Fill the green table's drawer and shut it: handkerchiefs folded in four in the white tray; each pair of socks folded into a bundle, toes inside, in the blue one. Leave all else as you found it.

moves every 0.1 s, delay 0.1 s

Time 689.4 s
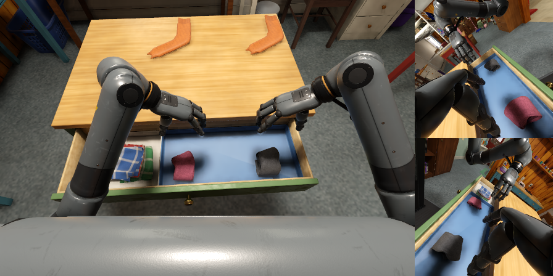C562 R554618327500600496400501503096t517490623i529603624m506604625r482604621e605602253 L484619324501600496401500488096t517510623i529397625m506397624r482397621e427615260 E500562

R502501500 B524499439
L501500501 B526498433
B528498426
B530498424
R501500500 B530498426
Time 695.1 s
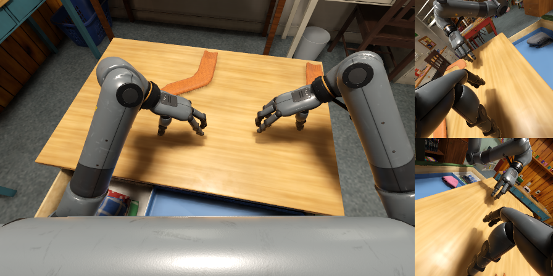C562 R553618327500600496400500502096t516488622i529605624m506606625r486555606e604602254 L484619324501600496401500489096t516513622i529398625m506393625r487460567e426615258 E500562

hold
Rr500500495
hold
E499498
E486484
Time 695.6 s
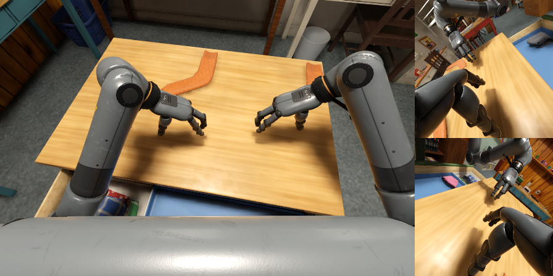C562 R553618327500600496400500502096t516487622i529606623m506607625r487540567e604602254 L484619324501600496401500488096t516513622i529398625m506393625r487460567e426615258 E500562

E467462
E453446
E457451
hold
hold
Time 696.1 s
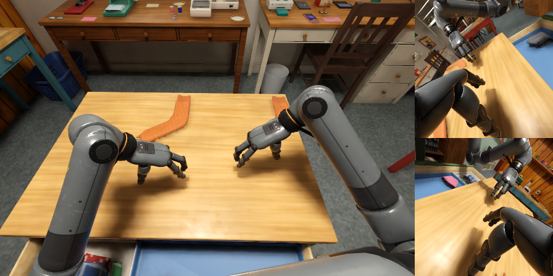C550 R537621331501600496401500485096t516487622i529606623m506607625r487540567e600604268 L469622316501600496404500471096t516513622i529398625m506393625r487460567e424618241 E490550

hold
hold
hold
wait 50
R508499505501501500500t500507502i499491502m500496500 L509499502500499500500t500496501i500502500m500505500
R515497511503501501500t500513502i499485502m500490500 L519499503501498500500t500491502i499508500m500510500
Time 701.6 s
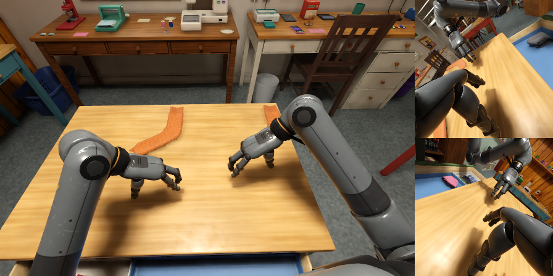C549 R535621332501600496402500483096t516488622i529606623m506607625r487540567e599605270 L467622315501600496405500469096t516513622i529398625m506393625r487460567e423618238 E488549

R520497514504501501500t500514502i499485501m500489500 L525498505501498500500t500486501i499510499m500512500
R523497516504502501500i499489500m500489500 L527497506501498500500t500485501i499507499m500512500
R524496518504502501500i499490500m500488500 L528498508501497500500t500489500i499507499m500512500
R524496519505502501500i499489500m500488500 L530498508502497500500t500489500i499510500m500512500
R525497521505502501500t500487498i499489500m500488500 L532498510502497500500t500488500i499511500m500512500
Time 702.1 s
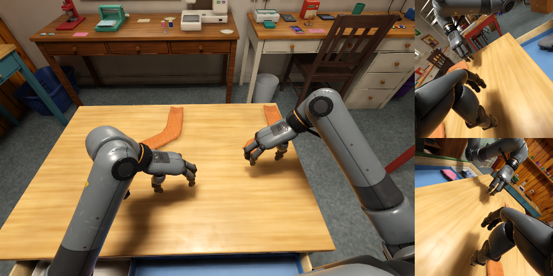C549 R547619342498600505401499486065t517504625i527583625m506587625r487540567e602602270 L483621319501600498407500464063t517493624i527414625m506413625r487460567e428618244 E488549

R525497522505502501500i499490500m500488500 L533498511502497500500t500489500i499512500m500512500e508498517
R525497524506502501500i499495500m500489500 L533498512502496500500t501500500i500501500m500501500e503495520
R524497525506503501500i500497500m500495500 L533498513502496500500t501493499i500504499m500504499r500500498e505494521
R523497526506503502500t500504501i500498499 L533499515502496500500t500499500i500503500m500504500r500499500e503491524
R522498526507503502500t500514502i500494499m500497499r500500498 L533499516502496500500t500497500m500505500r500500501e503490526
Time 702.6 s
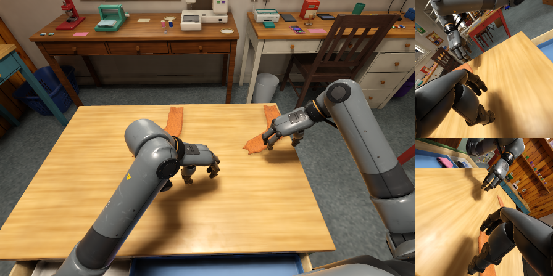C549 R559618354496599513401498490066t517491623i526574625m506575625r487540567e603600272 L499620325500600501409500459045t517483624i526423624m506422624r487460566e431616253 E488549

R521498527507503501500t500507501i500499500m500498500r500501500 L533499518502496500500t500496500i500502500m500502500r500500501e501488528
R519498527507503501500t500508500r500500501 L532499518502496499500t501486498i499507499m500505499r500500498e499484531
R517499528507503501500t500507499i500503500r500500501 L531499519502496499500t500498500i500502500m500501500r500500499e498480532
R514500527506503501500t500508499 L530499520502496500500t499503500i500499500r500500501e500478532
R512499528506503501500t500508499i500501500 L529499521502496500500m500498501r500500501e502476532
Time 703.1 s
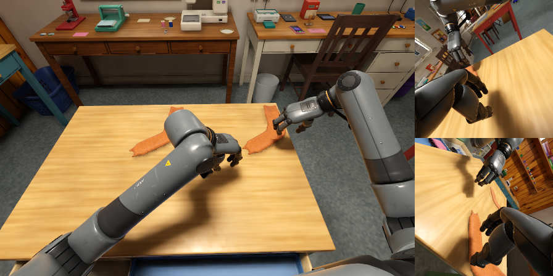C549 R570617371494596526400495495049t517507624i526573624m506573625r487540567e602598279 L518620336499600504413501451033t517477623i526428624m506427624r487460566e432606273 E488549

R510500527507503502500t500511500 L528499521502496499500r500500501e503476531
R508500527507503502500t500504500i500499500m500499499 L526499521502496499500t500501500e505475529
R505500526507502501500t501512499i500494499m500494498r500500498 L524499521502496499500e507473527
R503500526507502501500t500504500i500500501m500501500r500500499 L523499521502496499500e508472525
R501501525506503501500t500503500i500501500m500501500 L522500520502496500500e513477520
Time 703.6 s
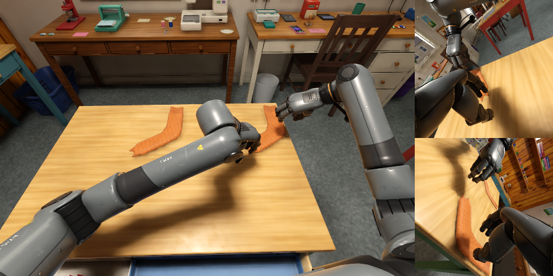C549 R573617385492593537400492498035t517518623i526570624m506570624r487540566e600596285 L531619346498600507416502446038t517481623i526426624m506426625r487460567e435595286 E488549

R500501524504503501500t499501500i500503500m500503501r500500501 L520500519501497500500
R498502523503501501500 L519501519501498499500
R497506523i500501500 L516504520
R496509522 L513508521501499500500
R495511520 L512511521
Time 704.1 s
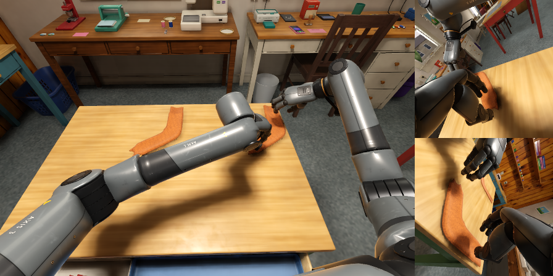C549 R573619399491590542400491500036t517520623i526573624m506573625r487540567e594592296 L542621358497600509419503442038t517481623i526426624m506426625r487460567e447586294 E488549

R495512518 L511512519
R496511516 L509511517
R495509514 L506510515e511491504
R497505508 L503505509e504492504
L501501503
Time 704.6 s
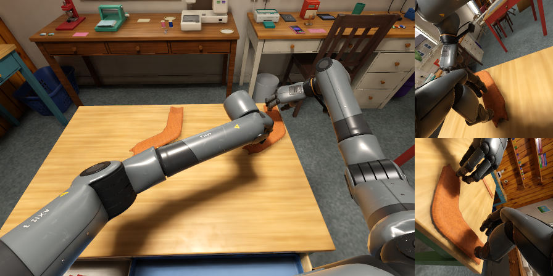C549 R570624407491590542400491500036t517520623i526573625m506573625r487540567e589589302 L546627366497600509419502442038t517481623i526426624m506426625r487460567e454582295 E488549

L500500499500500499500
hold
R500500500
R500503500 L500503500
R500505500 L500505500e498497501
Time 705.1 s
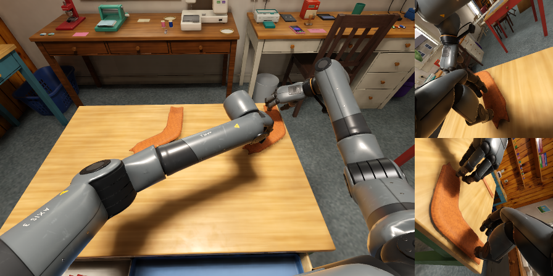C549 R571624407492590542400491500036t517520623i526573625m506573625r487540567e589589303 L546627366498600509419503442038t517481623i526426624m506426625r487460567e454581296 E488549

R500507500 L500507500e498495503
R500508500 L500508500e498496502
R500509500 L499509500e499500500
R501510500 L500510500e501502499
R501510499 L500510500
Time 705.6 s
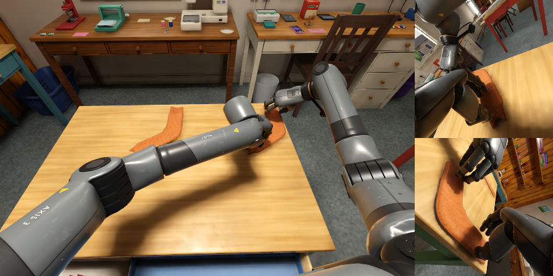C549 R571629407492590542400491500036t517520623i526573625m506573625r487540567e588590303 L546632366498600509419503442038t517481623i526426624m506426625r487460567e454581296 E488549

R500509499 L500509500
R500507500 L500507500
R500506500 L500506499e499497501
hold
R500503500500501500500
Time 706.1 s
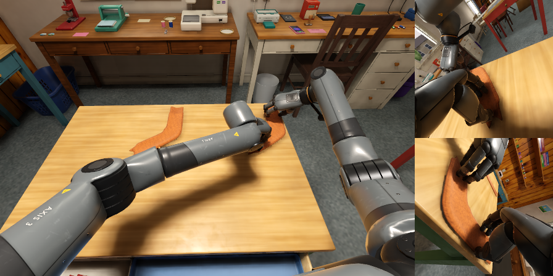C549 R571632407492590543400491500036t516520623i526573625m506573625r487540567e587590303 L546635366498600509419503442038t516480623i526426624m506426625r487460567e454581296 E488549

hold
R500502500500500500500t501500501
Rt502500501 Lt502500501
hold
Rt502503500i500498500m500497500 L500504501t501498501i500502501m500503500
R500503501t501506500i500495500m500495500 L502504502t501495500i500504500m500505500
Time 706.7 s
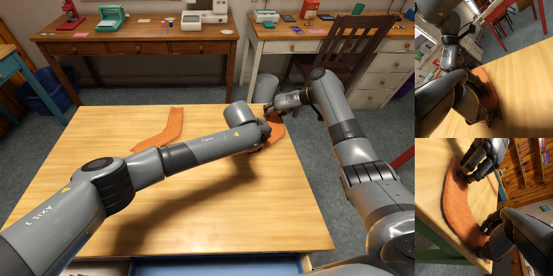C549 R571632407492590543400491501035t516521624i526573625m506573625r487540567e588591303 L546635366497600509419503442038t516480624i526426624m506426625r487460567e454580297 E488549

Rm500495500 L503505503t501494500i500505500m500506500e503495502
Rt501506500i500495500m500495500 L504505503i499506500m500506500e503493503
Rt501506500i500495500m500495500 L503505503t501494500m500506500e503494503
Rt501506500i500495500m500495500 L503505503t501494500i500505500m500506500e503495503
Rt501506500i500495500m500495500 L503505503t501493500i499506500m500506500e503495502
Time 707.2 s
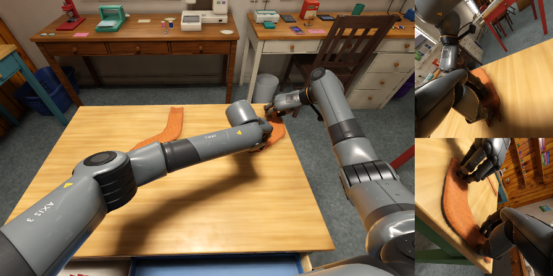C549 R571632408493590543400491501020t516528624i525565625m506564625r487540567e588591303 L548635368497600509419503442026t516477624i525433625m506436625r487460567e456576299 E488549

Rt501506500i500495500m500495500 L503505503t501493500i499506500m500506500e503495502
Rt501506500i500495500m500495500 L502505503t501492500i499506500m500506500e502495502
Rt500506500i499495500m500495500 L502505503t501492499i499507499m500506499e502496502
Rt500506500i499494500m500495500 Lt501491499i499507499m500506499e502496502
Rt500506500i499494500m500495500 L501505502t501492499i499506500m500506500
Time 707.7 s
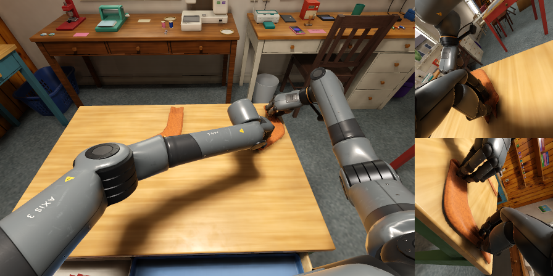C549 R571632408492590543400491501005t516536624i525560625m506556625r487540567e588591303 L549634369497600509419503442009t516469624i524443625m506445624r487460567e457573300 E488549

Rt500507500i499493500m500495500 Lt501493500i500505500
R501504500t500507499i499492499m500494500 Lt501494500i500505500m500505500
Rt500507499i499491498m500494499 Lt501494500i499506500m500505500
Rt501508498i499493498m500497499 Lt501493500i499506499
Rt502517494i499489496m500494496r500500498 Lt501492499
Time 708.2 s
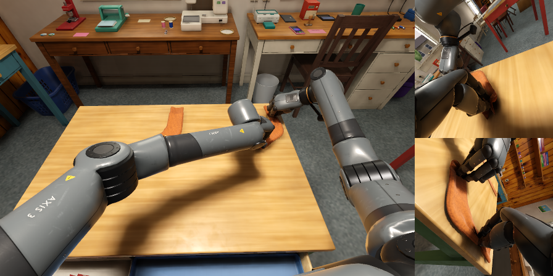C549 R571632408492590543400491501000t516541625i524554626m506550625r487540567e588591303 L549634369498600510419504442000t516463625i524448625m506450626r487460567e458573300 E488549

Rt504526490i499485494m500490494r500500497 Lt502487496i499507497m500506496r500500499
Rt504526489i499485494m500489493 Lt503478492i499512495m500511494r500500497
Rr500500497 Lt504471488i499516494m500514492
Rr500500497 Lr500500497
Rm500489494 Lr500500497
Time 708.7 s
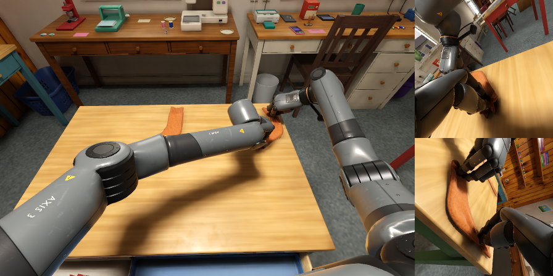C549 R571632408492590543400491501000t515545624i524552625m506550624r487540563e588591303 L549635369498600509419504442000t516462625i524448625m506451626r487460564e457573300 E488549

Rr500500497 Lr500500497
Lr500500497
R501503501r500501497 Lr500500497
R501500501 L499501500
R501496501r500501498 L499497500r500499497
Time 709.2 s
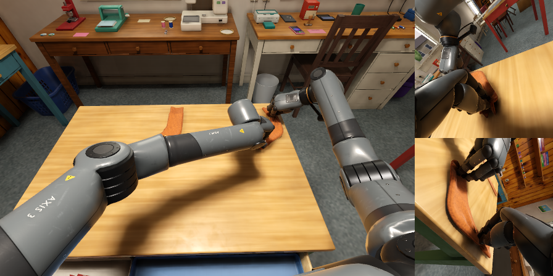C549 R571632407492590543400491501000t516546624i524552625m506550624r487541558e588591303 L549634369498600509419504442000t516462625i524448625m506452626r487460559e457573300 E488549

R500491501t504521491i499487495m500490495r500501498 L499492501
R498486500t503514495i499491497m500493497 L498487500
R497485499t502511496i499492497m500495497r500501499 L497485499r500499499
R496485499t503514495i499491496m500493496 L496485499
R496487500501500500500t503517494i499490496m500492496 L496486499r500499499
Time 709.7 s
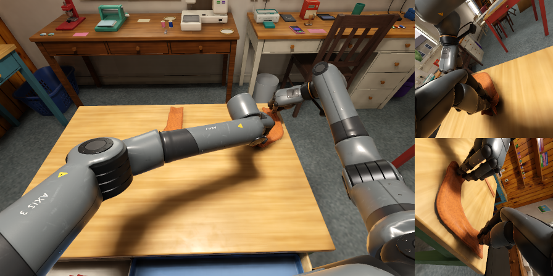C549 R570626407492590543400491501000t515544624i524550625m506550625r486543556e589590302 L548628368498600509419504442000t516462625i524448625m506452625r487458557e454570301 E488549

R495488500502500500500t504521492i499490496m500491495 L495488500
R493488499503500500500t502499499i500501500m500501500r500499503 L492488500r500499500
R490488499503500500500r500498506 L490488499
R488490499503500500500r500498507 L488489499
R488491500503500500500t501501499i500502500m500501500r500499506 L488491499
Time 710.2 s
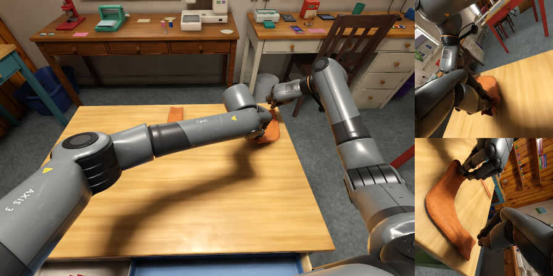C549 R565619407492588547400491500000t515540624i524549624m506551624r487541562e589592300 L543622368498600509419504442000t516462625i524448625m506452625r486457556e448568302 E488549

R488493500503500500500t501503499i500502500m500499500 L487492500
R487494499503500501500i500502500m500499500r500500502 L487493499
R487495499503500501500i500502500 L488494499e487495501
R490496499502500500500 L490495499
R494498500i500503500 L494497500
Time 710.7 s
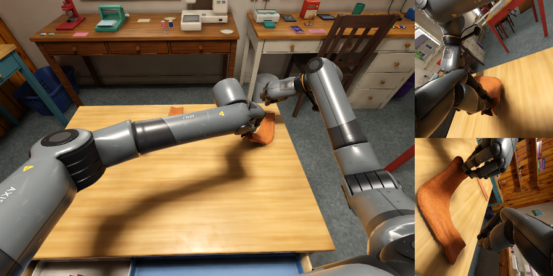C549 R559616407492585551400491500000t515540624i524549624m506551625r487540565e588594299 L537618368498600509419504442000t516462625i524448625m506452625r486457556e441567302 E488549

Ri500503500
R500500500t501503499i500503500
L500500500
hold
Ri500503500
Ri500503500
Ri500503500
Ri500503500
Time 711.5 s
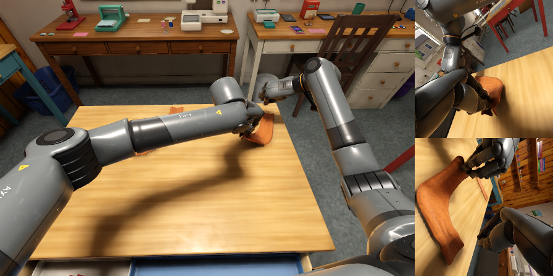C549 R559616407492585551400491500000t515540624i524549624m506551625r487540565e588594299 L537618368498600509419503442000t516462625i524448625m506452625r486457556e441567302 E488549

Ri500503500
Ri500503500
Ri500504500
Ri500504500
Ri500504500
Rt501502499i500503500
Ri500503500
Ri500503500
Rt501503499i500503500m500499499r500500499
Rt501504499i500503500
Ri500503500r500500498
Ri500503500
Ri500503500r500500498
Ri500503500
Ri500503500
Ri500503500
Ri500504500
Ri500504500
Ri500504500
Ri500503500
Ri500503500
Ri500503500
Rt501503499i500504500
Ri500504500
Ri500504500
Ri500503500
Ri500503500r500501500
Ri500503500
Ri500504500
Ri500504500r500500499
Ri500504500
Ri500504500
Ri500504500
Ri500503500
Ri500503500
Ri500503500
Rt500502499i500505501m500500499 L499501499
R501499499498501500500t500493500i501511502m500508501r500500502 L499503499500502500500
R501500498497502500500t500482500i502522502m500514500r500499504 L498505499500503501500
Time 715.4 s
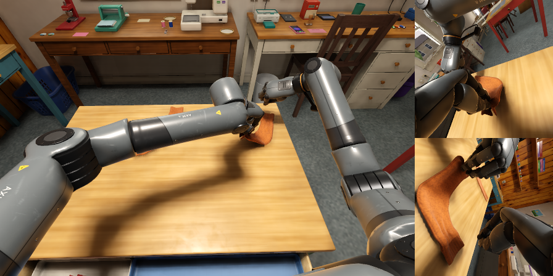C549 R559616407492586551400491500000t514540623i524550625m506551624r487541561e588594299 L536618368498600509418503442000t516462625i524448625m506452625r486457556e441567302 E488549

R502500498496503500500t500477500i502525501m500519500r500499505 L497506499500503501500
R502500498495503500500t501483500i502519499m500517500 L497507498500504500500
R502500498494503500500t501492500 L496508497499505500500
R502501496494504500500i500503499 L496508497499505501500
R502502496494504500500t501500500i500500499 L496508498500505501500
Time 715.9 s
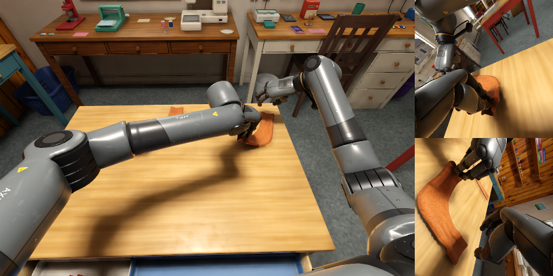C549 R560617405495590543401491508041t515517623i526576626m506574624r487540566e589593299 L535623367497600508414502449000t516462625i524448625m506452625r486457556e439568302 E488549

R502503496493504500500t501501500i500499499 L496509498500505501500
R502503496493504500500 L496509498499505501500
R502503495493504500500i500499500 L497509498499505501500
R501504495493504500500 L497508497500504500500
R501505495493504500500t501501500i500499500 L497507498500504500500
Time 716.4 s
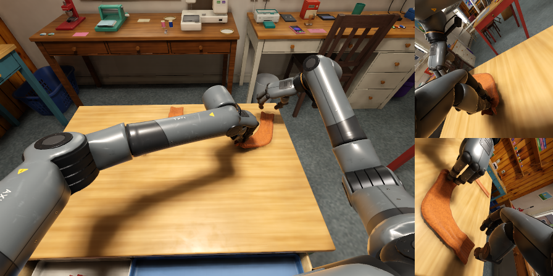C549 R561618402498595532401493515040t516518623i526575625m506574624r487540567e589592300 L533627366497600508410500457000t516462625i524448625m506452625r486457556e439569301 E488549

R501505494493504500500 L497505498499503501500
R501505494493504500500 L498504499499502501500
R501507494495503500500 L499502499500501500500
R500508495
R500510494
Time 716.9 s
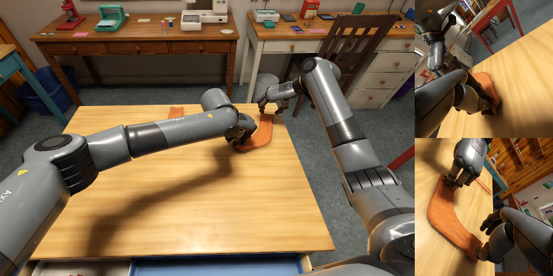C549 R562622399500598522403495523039t517519623i526574625m506574624r487540567e589593299 L532629365497600508408500460000t516462625i524448625m506452625r486457556e438569301 E488549

R500511494
R500512495
R500509496
hold
hold
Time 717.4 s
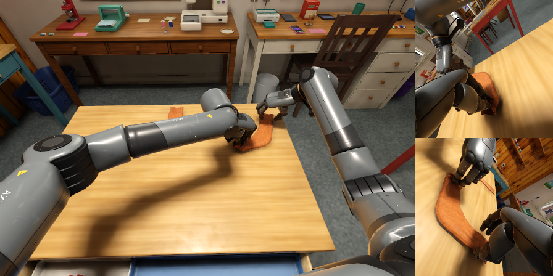C549 R562627397500598522403495523039t517519623i526574625m506574624r487540567e589596297 L532629365497600508408500460000t516462625i524448625m506452625r486457556e438569301 E488549

hold
hold
R500502500t500503500i500497500m500497500
R500504500t500505500
R500506499t500501500m500498500
R500507499t500503500i500497500m500498500
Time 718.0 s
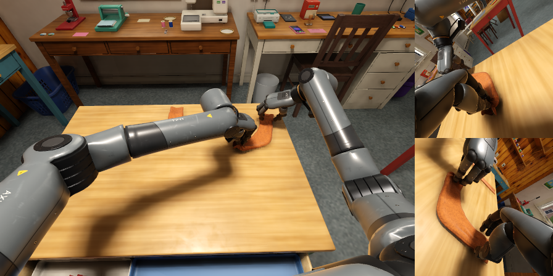C549 R562629397500598522403495522033t517522623i526572625m506572624r487540567e589596297 L532629365497600508408500460000t516462625i524448625m506452625r486457556e438569301 E488549

R499507500t500500501i500500499m500500501
R499507500i500501500m500501500
R499507499t500499500i500501500m500501500 L500500500
R500507499
R500506499
